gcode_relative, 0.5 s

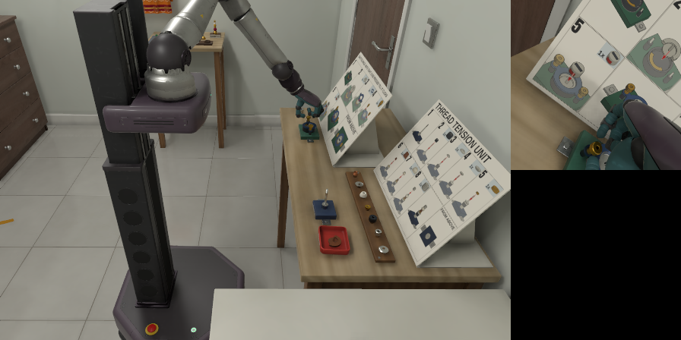R 501 343 866, 0 0 -100, 100 4 0, 15, tips 17 26 106, 17 68 108, 6 44 74, -10 40 66, -21 39 60. Base. Camera 306 -1030 1563, -1 82 -57, 100 1 1

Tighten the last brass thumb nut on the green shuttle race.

G91 G1 X1.2 Y0.8 Z-0.9 A0.1 B0.0 C20.8 S8.6
M100 (thumb) 0.1 0.6 -1.3
M100 (index) 0.5 -2.9 -1.2
M100 (little) 0.4 -0.6 -0.9
